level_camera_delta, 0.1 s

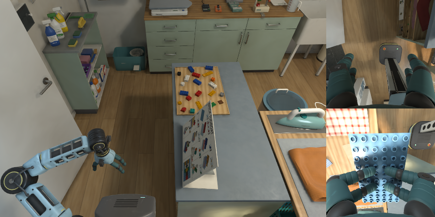R 642 865 130, 0 100 0, -99 0 11, 14, tips 19 -16 109, 19 15 109, -19 15 109, -19 -15 109. L -274 917 465, 0 100 0, 99 0 -11, 112, tips 19 66 131, 19 -66 131, -19 -66 131, -19 66 131. Base. Camera 2037, -2 75 67, 100 3 0

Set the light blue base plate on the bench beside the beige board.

R499500500500500500486t500504498i500494496m500494496r500507495 L500500500500500500500 B503560482
